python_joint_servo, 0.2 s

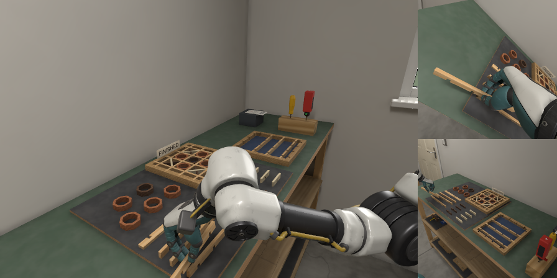R joints 33 0 81 -22 -88 39, 575 -292 72, -5 5 -100, 73 -68 -7, 4, tips 14 38 124, 21 56 125, 5 58 126, -10 40 66, -21 39 60. Torso joints 396. Base. Camera 601 87 469, -19 -91 -36, -98 21 -2
arm.servo_j([0.577, 0.003, 1.407, -0.380, -1.532, 0.684])
arm.gripper.move(0.004)
arm.move_thumb(0.014, 0.038, 0.124)
arm.move_index(0.021, 0.056, 0.125)
arm.move_middle(0.005, 0.058, 0.126)
arm.move_ring(-0.010, 0.040, 0.066)
arm.move_little(-0.021, 0.039, 0.060)
torso.move(0.396)
base.move(0.000, 0.000, 0.000)

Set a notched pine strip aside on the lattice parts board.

arm.servo_j([0.565, 0.009, 1.427, -0.373, -1.540, 0.680])
arm.gripper.move(0.000)
arm.move_thumb(0.015, 0.045, 0.122)
arm.move_index(0.021, 0.051, 0.124)
arm.move_middle(0.005, 0.056, 0.125)
arm.move_ring(-0.010, 0.039, 0.066)
